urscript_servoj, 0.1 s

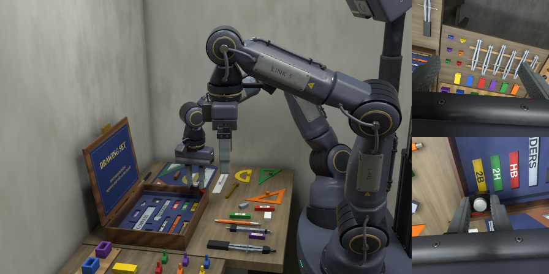R joints -24 32 -8 87 -16 69 128, 488 -113 80, -1 0 -100, 97 -25 -1, 27. L joints -4 5 4 62 -22 114 -1, 376 322 344, 0 0 -100, 0 100 0, 110. Torso joints 333. Base. Camera 341 1212 695, 8 -94 -33, -100 -8 -3
servoj([-0.4250, 0.5557, -0.1435, 1.5171, -0.2770, 1.1975, 2.2396]) # right
rq_move(193) # right
servoj([-0.0684, 0.0864, 0.0667, 1.0831, -0.3877, 1.9918, -0.0216]) # left
rq_move(0) # left
set_torso([0.333])
set_base([0.000, 0.000, 0.0000])

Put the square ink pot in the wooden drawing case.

servoj([-0.3528, 0.6618, -0.1115, 1.3267, -0.2827, 1.2584, 2.1435]) # right
rq_move(211) # right
servoj([-0.0683, 0.0861, 0.0667, 1.0826, -0.3874, 1.9930, -0.0219]) # left
set_base([0.000, 0.000, 0.0002])
